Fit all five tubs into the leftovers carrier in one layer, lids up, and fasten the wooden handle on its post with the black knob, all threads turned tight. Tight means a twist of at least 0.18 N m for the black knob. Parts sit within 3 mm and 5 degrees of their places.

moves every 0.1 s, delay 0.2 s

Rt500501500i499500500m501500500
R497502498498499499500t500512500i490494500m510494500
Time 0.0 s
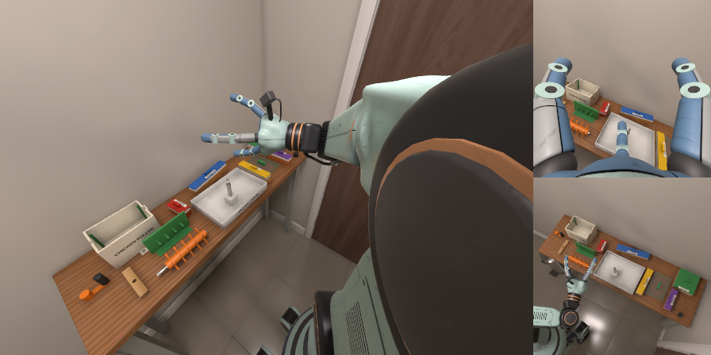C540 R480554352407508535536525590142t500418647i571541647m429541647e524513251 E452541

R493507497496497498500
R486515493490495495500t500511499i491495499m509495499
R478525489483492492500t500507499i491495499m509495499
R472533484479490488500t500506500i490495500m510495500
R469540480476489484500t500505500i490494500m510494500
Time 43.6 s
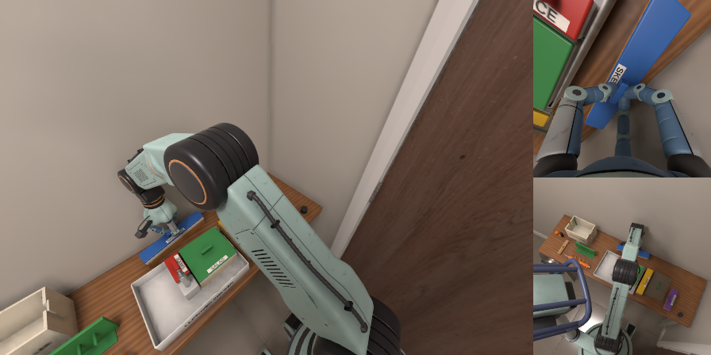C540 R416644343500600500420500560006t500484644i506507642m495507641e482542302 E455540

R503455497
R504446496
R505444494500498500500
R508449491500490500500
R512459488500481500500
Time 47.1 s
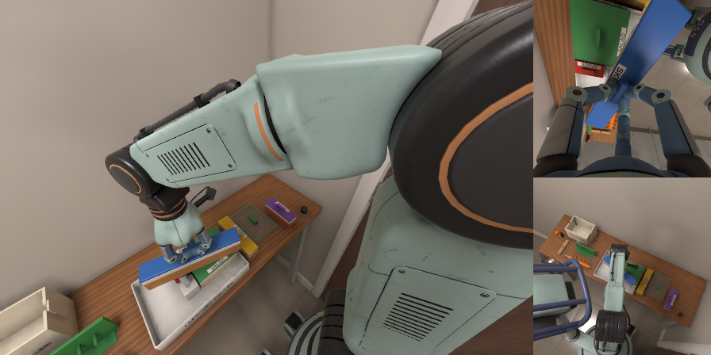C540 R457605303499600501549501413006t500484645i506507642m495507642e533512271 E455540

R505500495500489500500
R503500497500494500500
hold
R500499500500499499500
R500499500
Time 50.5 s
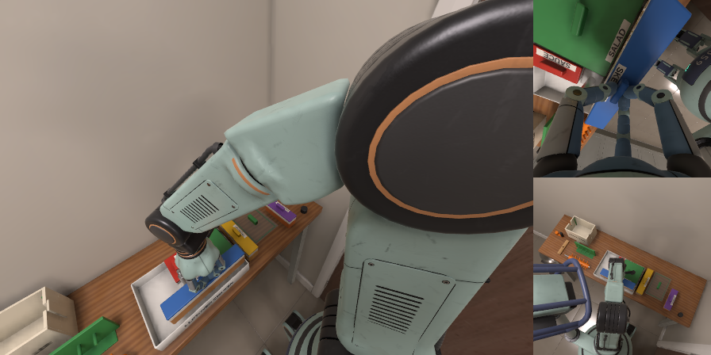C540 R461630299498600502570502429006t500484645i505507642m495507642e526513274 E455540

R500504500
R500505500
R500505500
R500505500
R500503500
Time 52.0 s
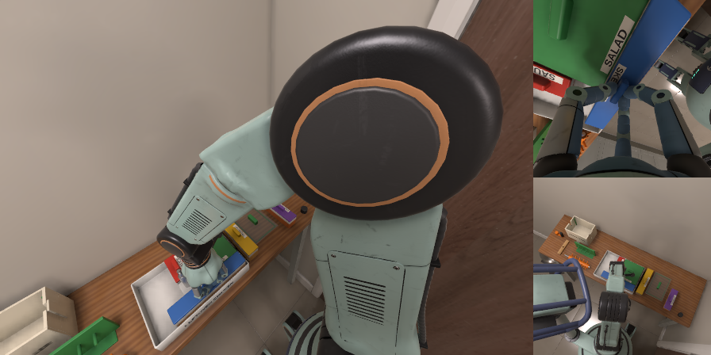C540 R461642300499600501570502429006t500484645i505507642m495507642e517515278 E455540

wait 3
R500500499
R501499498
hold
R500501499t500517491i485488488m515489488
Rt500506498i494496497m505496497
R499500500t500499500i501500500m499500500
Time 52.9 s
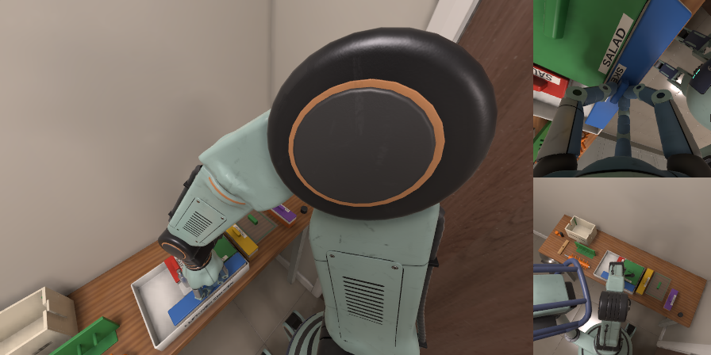C540 R461643299498600502570502429006t500485645i505507642m495507642e517515278 E455540

R499499501t500497500i503501500m497501500
Rt500495500i504502500m496502500
Rt500493500i509504502m491504502
R500499500t500493501i513504504m487504504
R500498500t500497501i514504504m485504504
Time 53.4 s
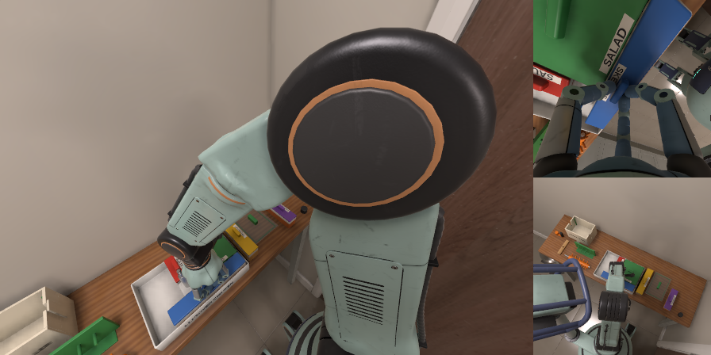C540 R461643299498600502570502429014t500480645i509509643m491509642e517515278 E455540

R500498500t500499501i508502502m491502503
Ri503501501m497501501
hold
hold
R500492500
R500482501500501500500
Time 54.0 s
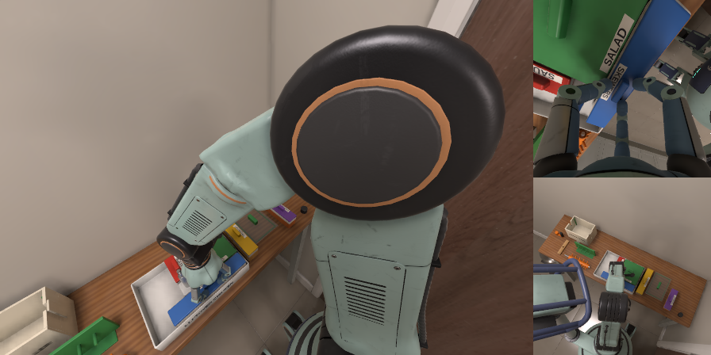C540 R461642299498600502570502429035t500475646i522513647m478513646e518515278 E455540

R502467504500503500500
R504455510501506500500
R508454523504515502500t500499500
R513462536506523504500
R516474544507528506500
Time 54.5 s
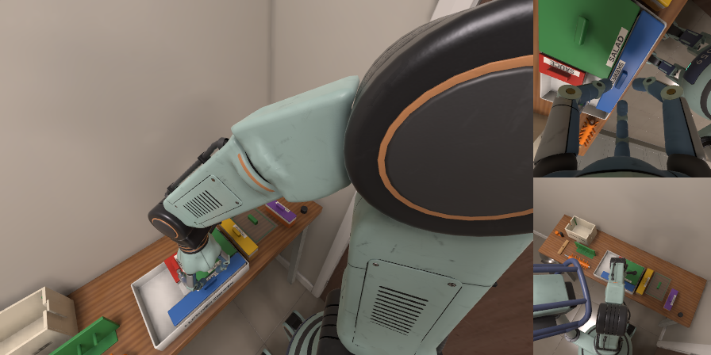C540 R462628302498600503567503425034t500475646i522513647m478513646e527512273 E455540

R518486547507530507500
R518494548507530508500
R517497548507530508500
R517498547506530509500
R517500547506529511500
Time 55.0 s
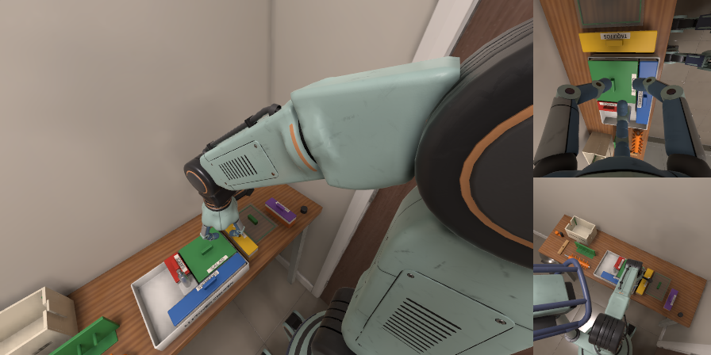C540 R471615328490598518515520403035t500474646i522513647m478513646e536511267 E455540

R517501547506529512500
R517502547505528512500
R517503547505528513500
R517503545504526514500
R514503538503522512500
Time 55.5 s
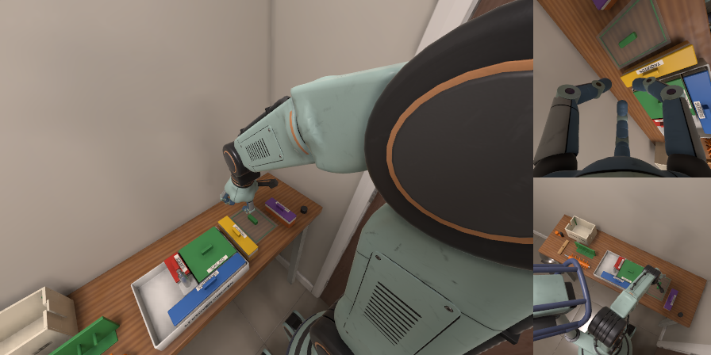C540 R481615354483593534458525413035t500474646i522513647m478513646e532511268 E455540

R512503531503518510500
R508503521502512507500
R505501512501507504500
R502500505501503502500
hold
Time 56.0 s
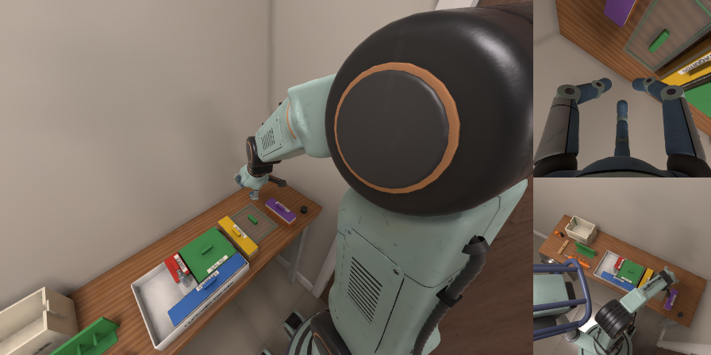C540 R487616371479587544428517433035t500474646i522513647m478513646e527513275 E455540

hold
hold
B499502500
B498507500
B495514500
B492520501
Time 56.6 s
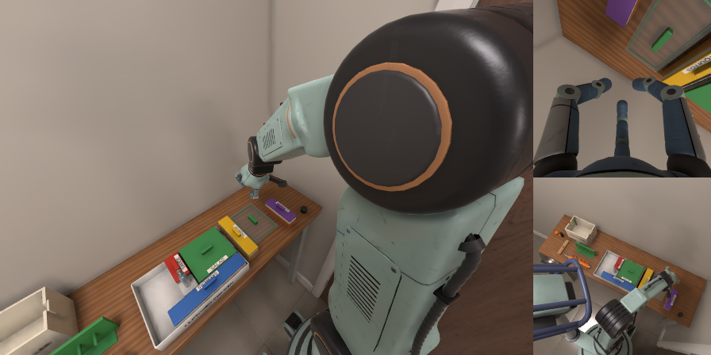C540 R488616372479587545426516434035t500474646i522513647m478513646e527513275 E455540

B490526501
B489530501
B488532501
B488533501
B489531501
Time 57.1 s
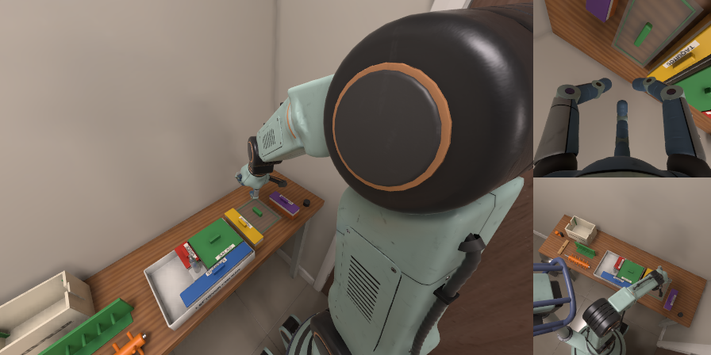C540 R487616372479587545427516434035t500474646i522513647m478513646e527513275 E455540

B490528501
B491523501
B493518500
B496511500
hold
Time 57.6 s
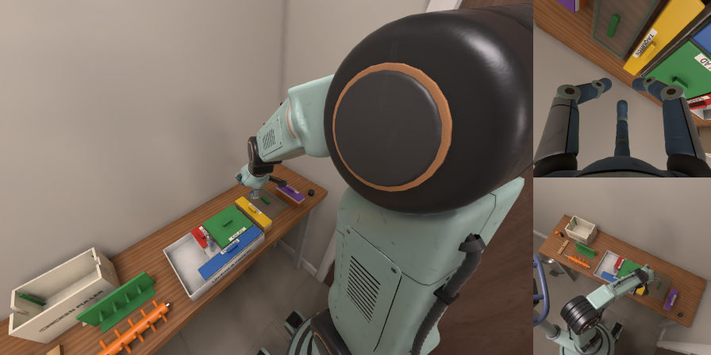C540 R488616372479587545427517434035t500474646i522513647m478513646e527513275 E455540

hold
R501501502
hold
hold
R500500500497500499500
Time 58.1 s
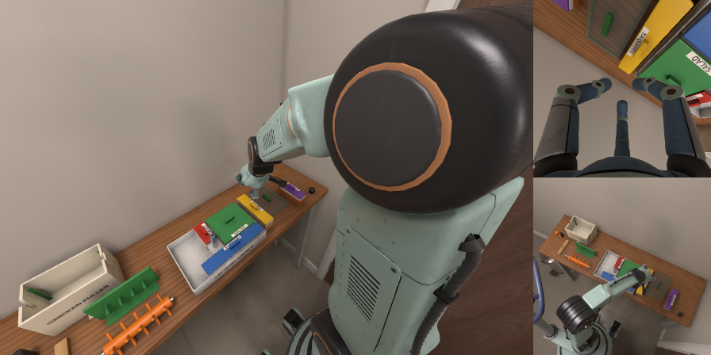C540 R488616372479587545427516434035t500474646i522513647m478513646e527513275 E455540

R500501501494500497500
R499502501489500493500
R499502501484500490500
R499503502479500488500
R499506503478501488500
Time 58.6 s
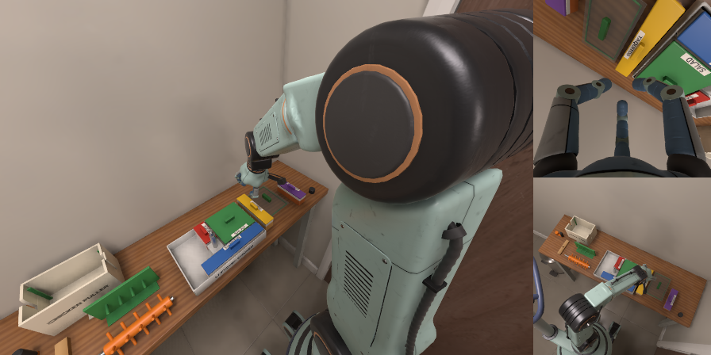C540 R487616372484592537427514433035t500474646i522513647m478513646e526514279 E455540

R498516503483501490500
R499526501488500493500
R500530500
R500529500
R500521499500500500500
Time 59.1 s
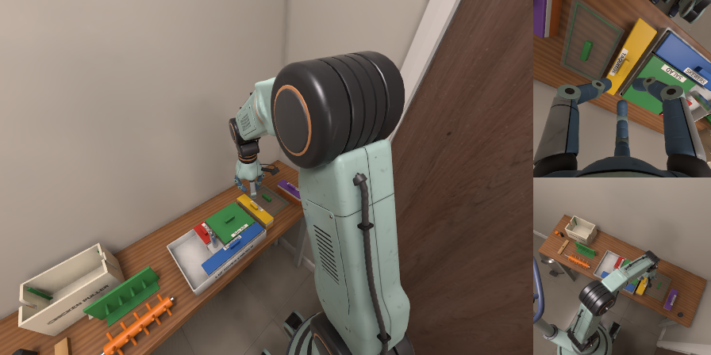C540 R488624372502600504428505430035t500474646i522513647m478513646e517521297 E455540

R500512500
R500506500
hold
hold
R500500500
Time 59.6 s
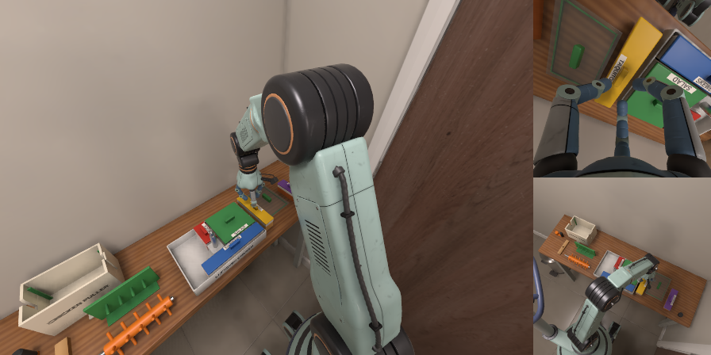C540 R488634372503600503428504430035t500474646i522513647m478513646e515524302 E455540

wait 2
R500506499
R500512498
R500518498499501500500
R500521499
R500518500
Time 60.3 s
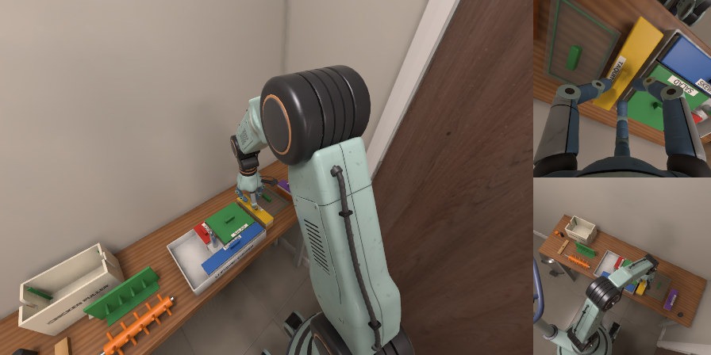C540 R488636371503600503429504430035t500474646i522513647m478513646e515524303 E455540

R500511500
R500506500
hold
hold
R500502500501500500500t500511500i490494500m509495500
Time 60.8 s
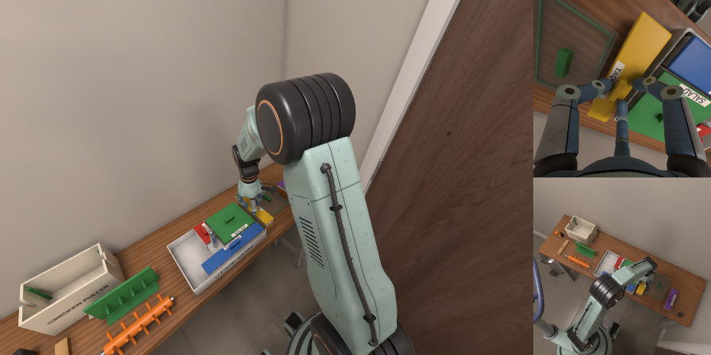C540 R488644371503600502428504431035t500474646i522513647m478513646e513527307 E455540

hold
Rt500512500i490494500m510494500
Rt500503497i496498497m504498497
R500502500t500511492i487492490m513492490
Rt500520486i478486481m522487482
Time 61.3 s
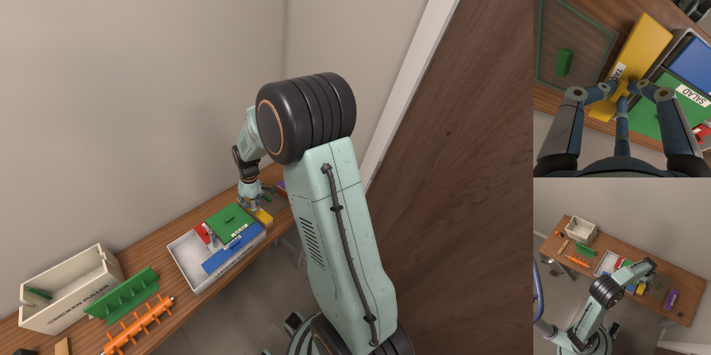C540 R488644371503600503428504431017t500482647i513508646m486508646e513526306 E455540

Rt500521487i479486482m521486483
Rt500523487i483485487m516486488
Ri481486485m518486486
hold
Rm518486485
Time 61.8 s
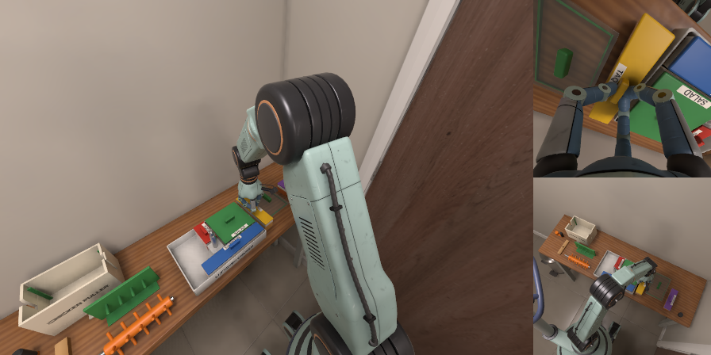C540 R488644371503600503428504431006t500484644i506507641m494507641e513527307 E455540

R500499501
hold
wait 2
R500493500
R500484500
R500471499
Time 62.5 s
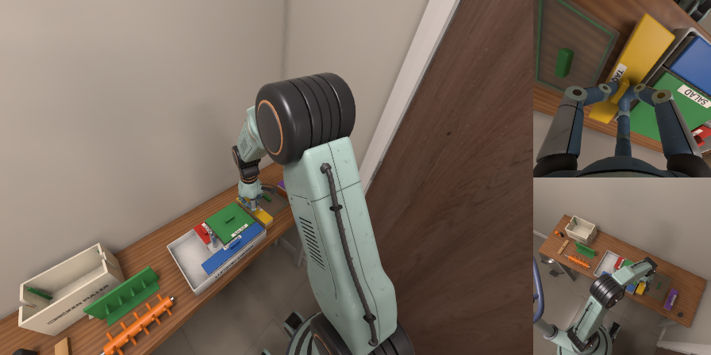C540 R488644371503600503428504431006t500485644i505507642m495507641e513527307 E455540

R500459499
R500450499
R498447498
R491448491
R484453483
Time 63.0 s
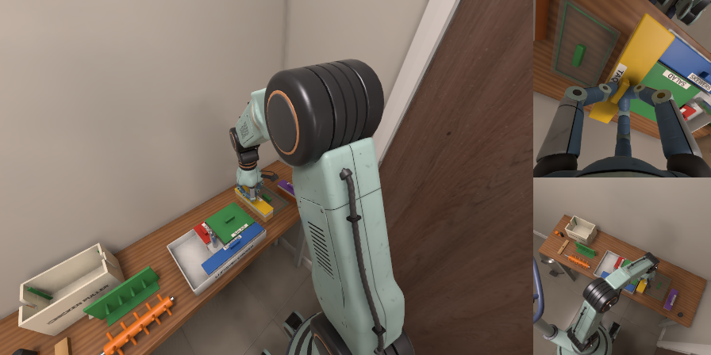C540 R488630371503600503428504431006t500485644i505507642m495507641e517521299 E455540

R475463473
R468477466
R464488462
R463494460499500501500
R463498461
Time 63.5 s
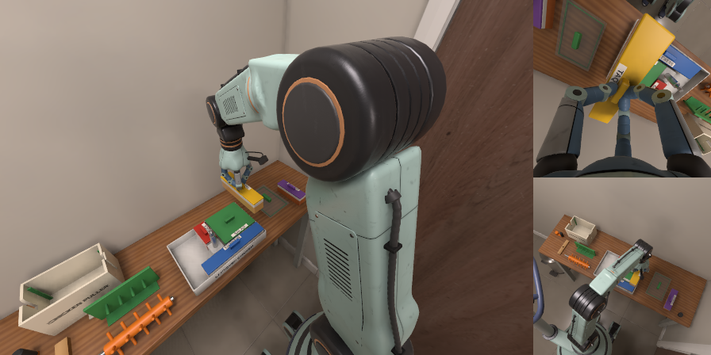C540 R477604360503600504428505431006t500485644i505507642m495507641e520516287 E455540

R462500460
R461501459
R461502460
R463504462
R465504464
